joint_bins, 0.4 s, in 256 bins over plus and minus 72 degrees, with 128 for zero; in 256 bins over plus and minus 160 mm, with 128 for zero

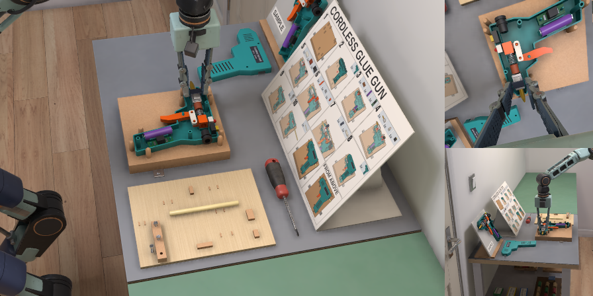R joints 29 42 49 93 -35 62 -59, 554 44 902, 0 0 -100, -100 2 0, 29. Torso joints 293. Base. Camera 338 -1027 1880, 17 66 -73, 97 -23 3

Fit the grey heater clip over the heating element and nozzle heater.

129 127 129 128 129 129 126 53 128 128 128 128
